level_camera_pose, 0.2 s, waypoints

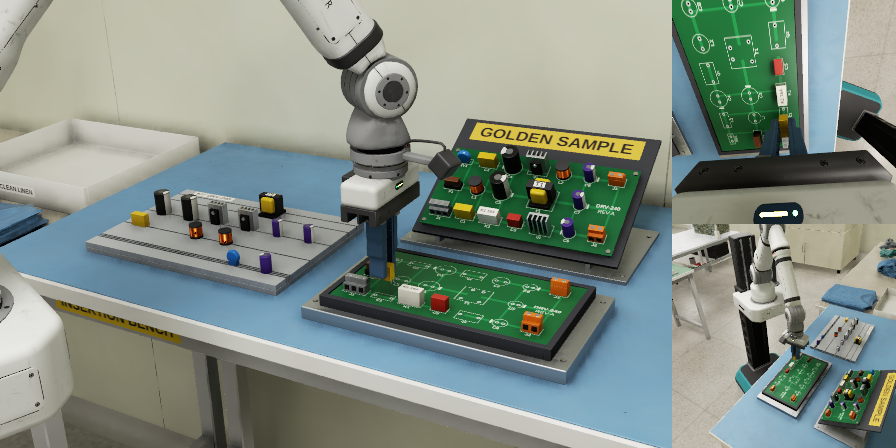R 33 477 1001, -1 100 0, -52 -1 -86, 11. Base. Camera 553, -2 39 92, 100 5 0
R508619500499600500448499414011 B500500500

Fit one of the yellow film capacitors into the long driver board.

R508621500499600500448499414000
